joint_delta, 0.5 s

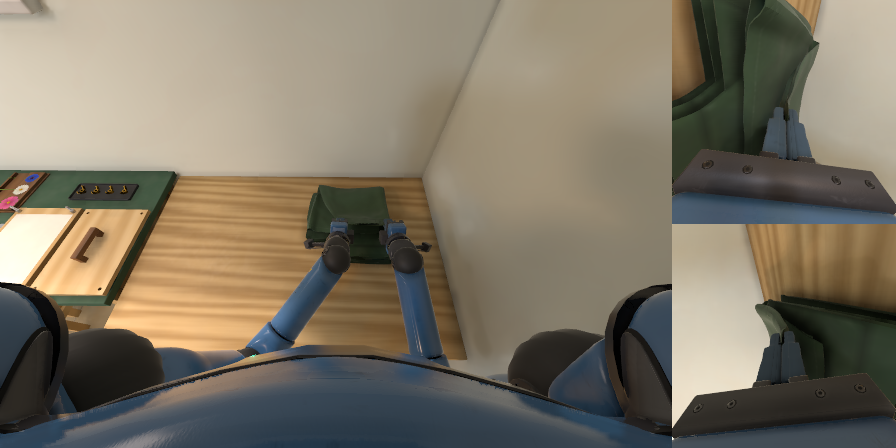R joints -7 -14 119 -7 -47 -83, 536 -177 929, 85 2 -52, -52 -1 -85, 5. L joints -39 -1 107 -34 -58 -51, 539 -14 930, 85 -7 -52, 52 -4 85, 5. Torso joints 695. Base. Head 0 57. Camera 100 0 1607, 54 0 -84, 0 -100 0

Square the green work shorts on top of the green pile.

R486428485460612545498 L456443490420544604498 B500500500
